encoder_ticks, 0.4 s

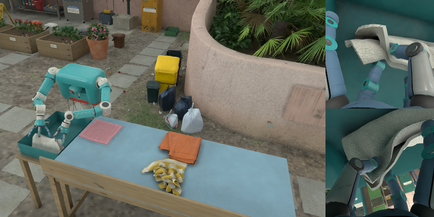R joints 75 8 -37 59 31 -74 14, 699 19 782, 54 21 -81, 64 52 57, 4, tips 0 -7 123, 75 0 122, 0 10 125, -76 0 122. L joints 72 48 -58 85 57 -62 -160, 693 196 778, 56 -18 -81, 66 -49 57, 3, tips 0 20 123, 75 0 122, 0 3 124, -75 0 122. Torso joints 283. Base. Camera 1878 1394 2095, -80 -25 -54, -32 94 5
2905,2135,1627,2724,2398,1206,2202,4,0,-7,123,75,0,122,0,10,125,-76,0,122,2870,2593,1392,3013,2698,1342,233,3,0,20,123,75,0,122,0,3,124,-75,0,122,283,0,0,2048

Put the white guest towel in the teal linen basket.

2893,2127,1622,2712,2398,1208,2202,0,0,15,107,75,0,122,0,-25,96,-76,0,122,2856,2589,1383,3014,2692,1347,235,0,0,9,118,75,0,122,0,20,114,-75,0,122,283,0,0,2048
